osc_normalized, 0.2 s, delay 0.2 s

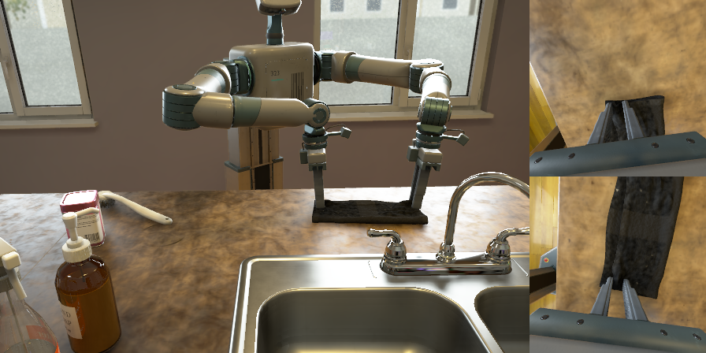R 536 -197 1029, 6 7 -100, 77 -63 0, 23. L 705 11 1030, -5 -7 -100, 77 -63 0, 23. Camera 1354 -935 1541, -77 52 -37, 57 82 -3

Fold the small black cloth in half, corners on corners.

[0.000, 0.000, 0.000, 0.000, 0.000, 0.000, 0.82, 0.000, -0.005, 0.000, 0.000, 0.000, 0.000, 0.84]
